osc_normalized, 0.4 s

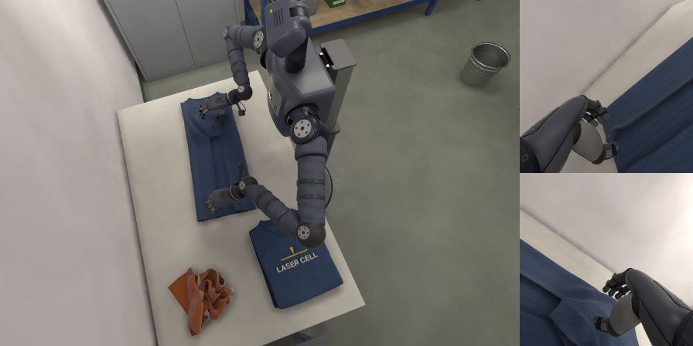R 385 -202 882, 47 -6 -88, 87 -10 47, 45, tips 15 17 124, 21 77 125, 4 77 125, -13 78 121, -28 79 109. L 438 234 870, 16 -3 -99, -97 17 -16, 43, tips 15 -18 124, 21 -76 125, 4 -76 125, -13 -76 122, -28 -78 109. Base. Camera 362 736 2113, -9 -42 -90, -96 28 -4

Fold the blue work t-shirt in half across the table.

[0.219, 0.159, 0.041, -0.005, 0.201, 0.276, -0.07, -0.001, -0.013, 0.000, 0.000, 0.017, 0.000, 0.000, 0.013, 0.000, 0.000, 0.012, 0.000, 0.000, 0.018, 0.000, -0.100, 0.046, 0.049, 0.011, 0.059, -0.231, -0.01, -0.001, 0.017, 0.000, 0.000, -0.013, 0.000, 0.000, -0.014, 0.000, 0.000, -0.012, 0.000, 0.000, -0.013, 0.000, 0.000, 0.000, 0.000]
